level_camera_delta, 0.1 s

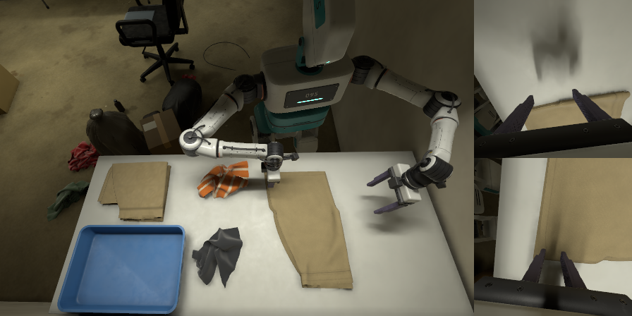R 96 1026 439, 1 100 0, 2 0 -100, 39. L 482 927 317, -26 97 0, -2 0 -100, 99. Base. Camera 1869, -5 88 48, 100 5 0

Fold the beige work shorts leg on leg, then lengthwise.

R499501500500500500502 L500500500 B500500500
